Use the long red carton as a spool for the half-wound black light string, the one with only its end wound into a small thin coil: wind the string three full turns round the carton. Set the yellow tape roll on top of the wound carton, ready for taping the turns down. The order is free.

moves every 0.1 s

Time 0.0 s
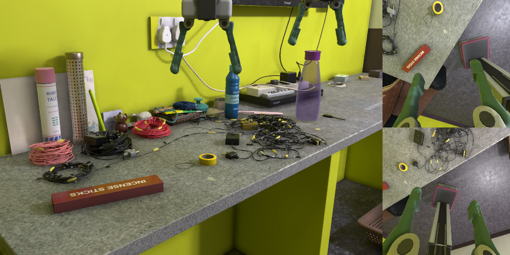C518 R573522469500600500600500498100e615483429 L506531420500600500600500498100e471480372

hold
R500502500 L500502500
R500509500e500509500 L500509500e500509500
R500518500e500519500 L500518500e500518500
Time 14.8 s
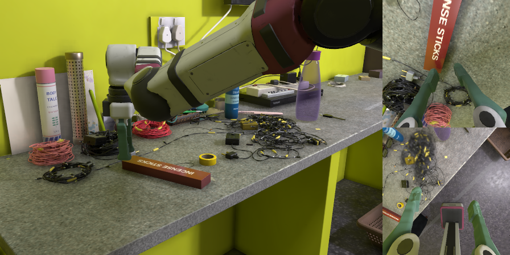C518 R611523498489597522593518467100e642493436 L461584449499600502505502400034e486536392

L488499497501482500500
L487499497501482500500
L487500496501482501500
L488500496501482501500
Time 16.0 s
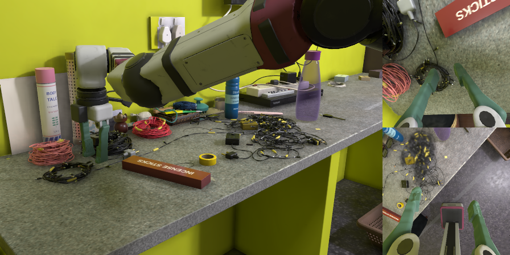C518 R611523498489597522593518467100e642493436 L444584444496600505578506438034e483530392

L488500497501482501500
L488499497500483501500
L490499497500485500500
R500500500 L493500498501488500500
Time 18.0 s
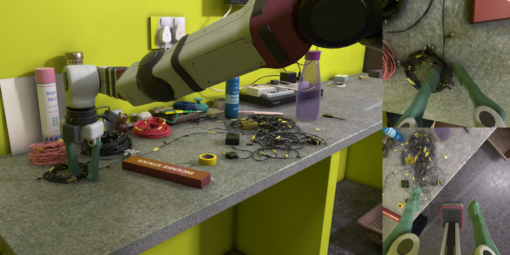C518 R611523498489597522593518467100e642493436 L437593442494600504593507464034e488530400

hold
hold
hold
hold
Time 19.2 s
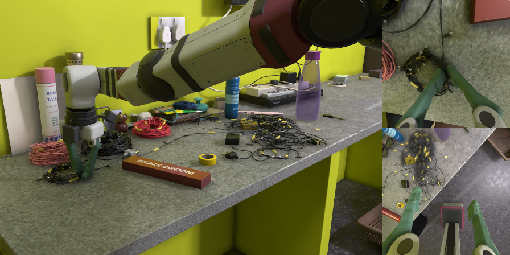C518 R611523498489597522593518467100e642493436 L437594442494600504593507464006e488530401

hold
hold
hold
hold
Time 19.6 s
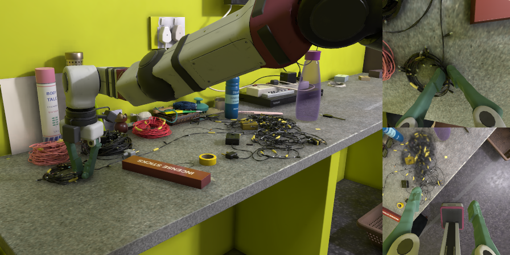C518 R611523498489597522593518467100e642493436 L437594442494600504593507464006e488530401

hold
hold
hold
hold
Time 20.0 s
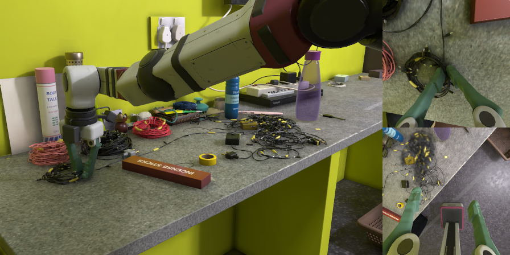C518 R611523498489597522593518467100e642493436 L437594442494600504593507464005e488530401

L500494500
L499488500
L500482499
L501477499
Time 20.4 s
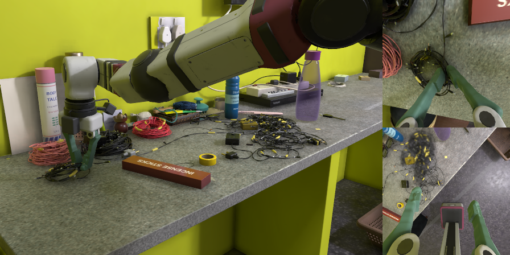C518 R611523498489597522593518467100e642493436 L437588442493600504593508464005e486529397

L501474499
L502472498
L507475497
L512480494499500498500
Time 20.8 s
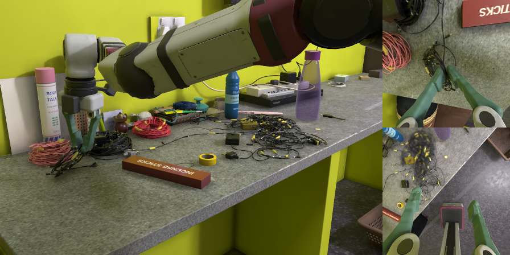C518 R611523498489597522593518467100e642493436 L439577441494600504593508464005e481526391

L518486490
L523492487498500497500
L527497485498500496500
L528501485498500496500
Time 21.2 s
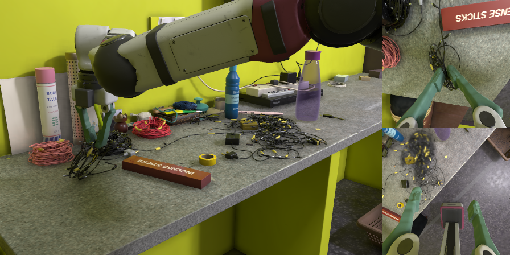C518 R611523498489597522593518467100e642493436 L449573436497600502593504464005e476523379

L525506487498500497500
L518511491
L511516495499500498500
L506521497
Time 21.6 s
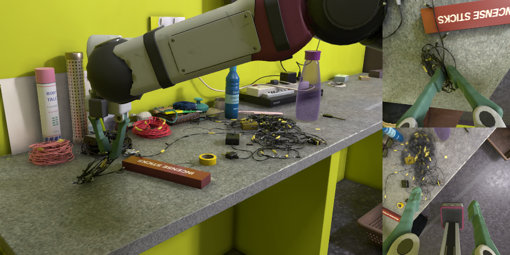C518 R611523498489597522593518467100e642493436 L456579432499600500593501464005e475524373

L502523499
L500524500
L500522500
L500519500
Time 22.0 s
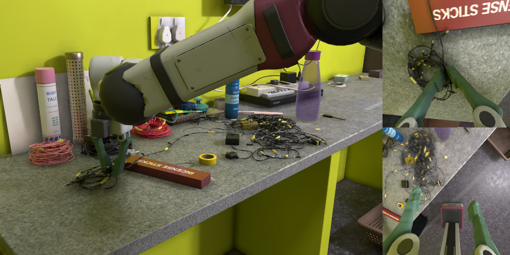C518 R611523498489597522593518467100e642493436 L457589432500600500593500464005e479532374

L500514500
L500510500
L500506500
hold
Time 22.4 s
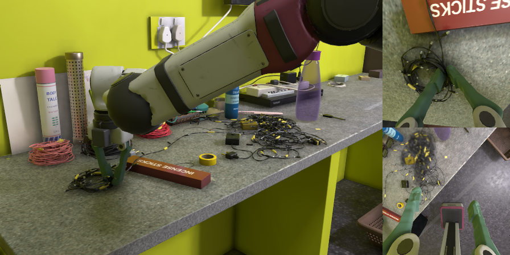C518 R611523498489597522593518467100e642493436 L457593432499600500593500464005e481536375

hold
hold
hold
hold
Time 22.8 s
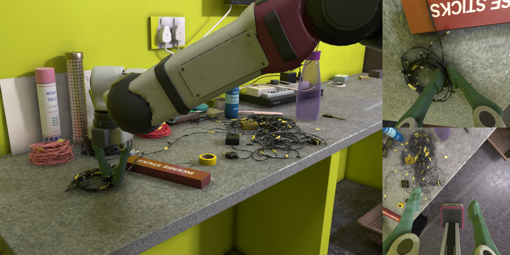C518 R611523498489597522593518467100e642493436 L457593432499600500593501464005e481536375

hold
hold
hold
hold
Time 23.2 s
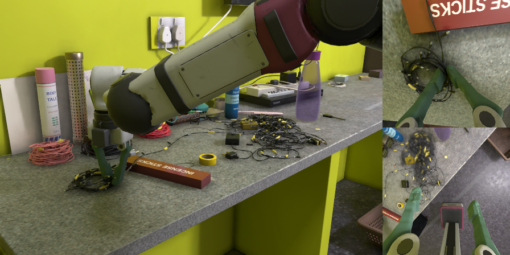C518 R611523498489597522593518467100e642493436 L457593432499600500593501464005e481536375

hold
hold
L500500499500500500523
hold
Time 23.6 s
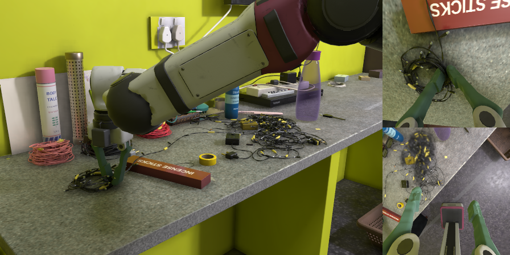C518 R611523498489597522593518467100e642493436 L457593432499600500593501464005e481536375

hold
hold
hold
hold
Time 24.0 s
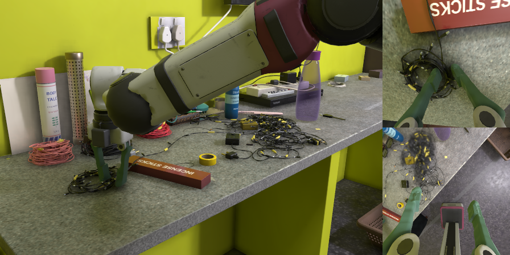C518 R611523498489597522593518467100e642493436 L457593432499600500593501464027e481536374

hold
hold
hold
hold
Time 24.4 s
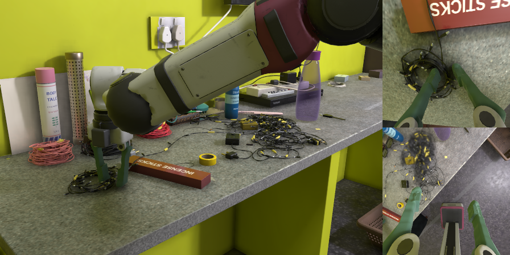C518 R611523498489597522593518467100e642493436 L457593432499600500593500464028e481536374

L500493500
L500486501
L501482501500502499500
L502480501500504499534
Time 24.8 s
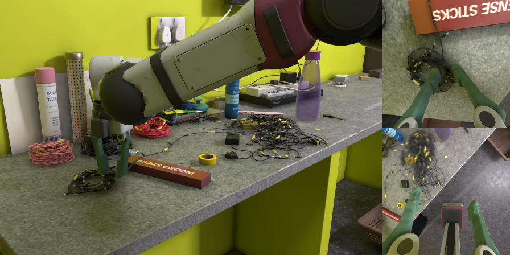C518 R611523498489597522593518467100e642493436 L457587432500600500593500462028e479532374

L503482502501507499500
L504486504501510498500
L505492506501514497500
L505496507501517497500
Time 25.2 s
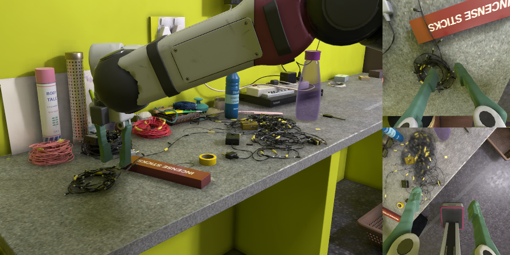C518 R611523498489597522593518467100e642493436 L459582434503600501584498446041e477528374

L506499507501518497500
L507500508501518497500
L507500508501518497500
L506499507501518497500
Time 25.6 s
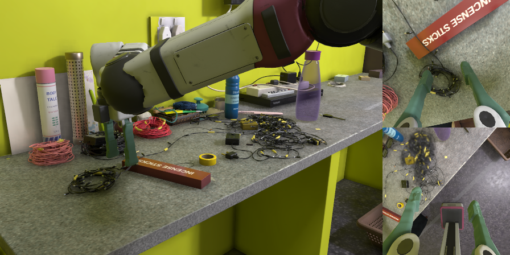C518 R611523498489597522593518467100e642493436 L461582438508600501566496425062e478529378

L506499507501518497500
L507500507501518497500
L507500507501518497500
L506499507501518497500
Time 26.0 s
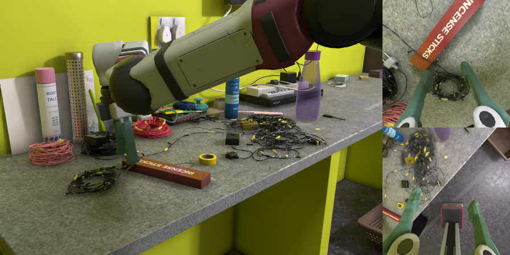C518 R611523498489597522593518467100e642493436 L464582441513599500542494409062e480531383

L506499507501518497500
L507499507501518497500
L507500508501518497500
L506500507501518498500
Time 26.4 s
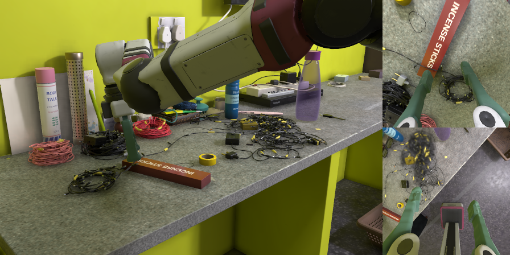C518 R611523498489597522593518467100e642493436 L467581444517598497515494401062e483532389

L506499507501518498500
L506499507501518497500
L507499507501518497500
L507500507501518497500
